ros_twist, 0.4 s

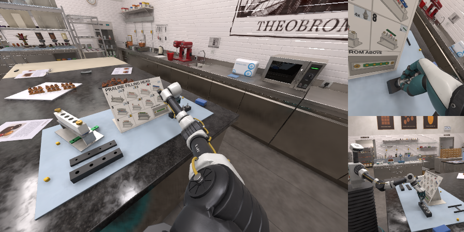R 454 -737 90, 1 0 -100, 46 -89 0, 8, tips 15 33 124, 24 56 125, 6 57 125, -10 40 62, -21 39 55. Base. Head -58 34. Camera 57 -83 563, 41 -70 -58, -85 -53 3

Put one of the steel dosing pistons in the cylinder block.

twist: {linear: {x: -0.029, y: 0.038, z: 0.212}, angular: {x: 0.00, y: 0.00, z: 0.00}}
gripper: {position: 0.000}
thumb: {thumb_x: 0.002, thumb_y: 0.010, thumb_z: -0.003}
index: {index_x: -0.002, index_y: -0.006, index_z: -0.001}
middle: {middle_x: -0.001, middle_y: -0.003, middle_z: 0.000}
ring: {ring_x: 0.000, ring_y: 0.000, ring_z: -0.005}
little: {little_x: -0.001, little_y: 0.001, little_z: -0.006}
cmd_vel: {linear: {x: 0.000, y: 0.000}, angular: {z: 0.000}}
head: {pan: 0.00, tilt: 0.00}
